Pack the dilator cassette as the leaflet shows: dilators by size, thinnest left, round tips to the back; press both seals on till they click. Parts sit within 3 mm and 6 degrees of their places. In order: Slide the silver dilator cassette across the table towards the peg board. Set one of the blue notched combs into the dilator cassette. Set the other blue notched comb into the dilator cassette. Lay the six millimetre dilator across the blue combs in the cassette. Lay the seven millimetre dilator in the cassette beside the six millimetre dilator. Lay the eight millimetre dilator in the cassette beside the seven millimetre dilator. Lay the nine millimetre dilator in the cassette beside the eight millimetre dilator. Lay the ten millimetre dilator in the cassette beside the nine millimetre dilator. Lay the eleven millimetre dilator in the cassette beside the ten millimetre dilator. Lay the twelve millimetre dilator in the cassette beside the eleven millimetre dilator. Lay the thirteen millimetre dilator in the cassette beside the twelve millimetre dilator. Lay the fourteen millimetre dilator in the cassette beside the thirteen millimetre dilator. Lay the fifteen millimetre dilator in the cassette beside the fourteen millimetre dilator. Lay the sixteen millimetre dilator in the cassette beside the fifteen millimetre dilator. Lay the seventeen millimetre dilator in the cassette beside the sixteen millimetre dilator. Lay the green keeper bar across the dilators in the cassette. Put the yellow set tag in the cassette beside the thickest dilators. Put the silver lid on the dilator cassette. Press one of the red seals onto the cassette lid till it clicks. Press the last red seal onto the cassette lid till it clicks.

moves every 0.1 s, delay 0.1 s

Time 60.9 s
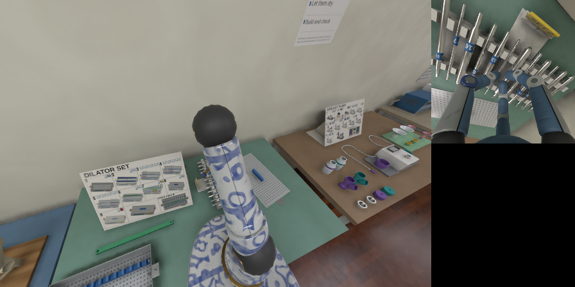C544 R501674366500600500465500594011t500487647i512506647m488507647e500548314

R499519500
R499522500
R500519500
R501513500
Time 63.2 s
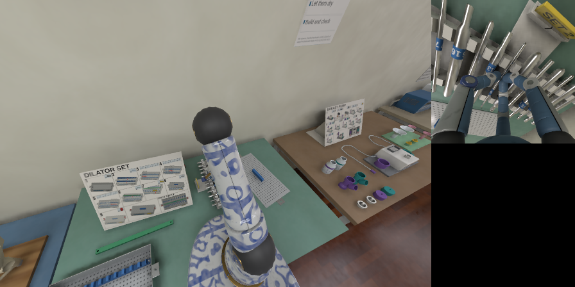C544 R501684366500600501465500594002t500488646i505504646m494504645e499553321

R496466493500498500500i486491490
R491465486500495500500
R482473473499490500500
R473482461499485501500
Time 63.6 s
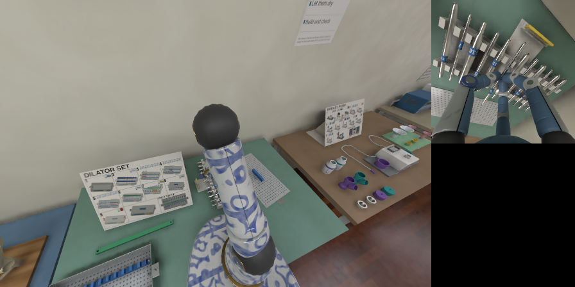C544 R498670362500600501461499592001t500488646i505504646m494504645e501546311

R466491453499482501500
R463497449499480501500
R462500448499478501500
R461500448499477501500
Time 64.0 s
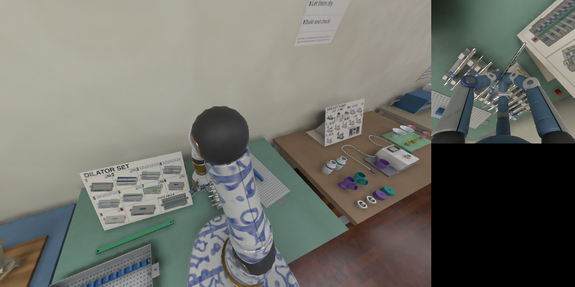C544 R484667342498600500437499578001t500488646i505504646m494504645e503539297

R460500449500476501500
R459500450500474502500
R459500451499472502500
R458499452499469502500e489501484
